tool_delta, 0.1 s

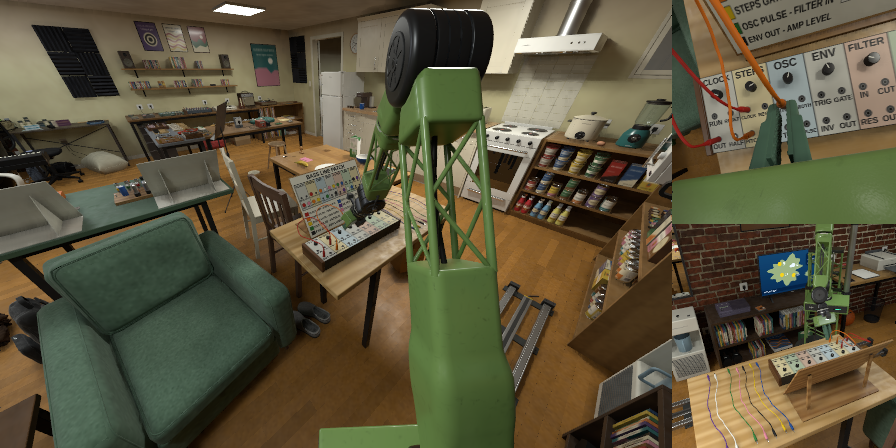R 41 573 802, -34 84 43, 76 -2 65, 9. Base. Head -2 35. Camera 1493, 0 57 82, 100 0 0

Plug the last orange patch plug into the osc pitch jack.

R497493515501504504491 B500500500 E499500
